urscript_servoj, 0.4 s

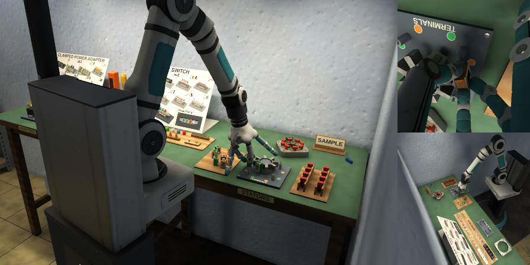R joints 7 14 131 -22 25 -43, 491 -92 57, 18 -18 -97, 58 81 -5, 16, tips 0 -16 146, 95 -31 143, 8 12 145, -11 14 147, -98 -32 142. Torso joints 630. Base. Camera -477 -632 644, 72 57 -40, 62 -78 0
servoj([0.1225, 0.2503, 2.2804, -0.3816, 0.4377, -0.7440])
rq_move(229)
set_thumb([0.000, -0.016, 0.146])
set_index([0.095, -0.031, 0.143])
set_middle([0.008, 0.012, 0.145])
set_ring([-0.011, 0.014, 0.147])
set_little([-0.098, -0.032, 0.142])
set_torso([0.630])
set_base([0.000, 0.000, 0.0000])

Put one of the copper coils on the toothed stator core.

servoj([0.1411, 0.2680, 2.2434, -0.3344, 0.4733, -0.7957])
rq_move(254)
set_thumb([0.000, -0.007, 0.142])
set_index([0.099, -0.032, 0.140])
set_middle([0.005, 0.011, 0.144])
set_ring([-0.002, 0.001, 0.139])
set_little([-0.099, -0.033, 0.140])
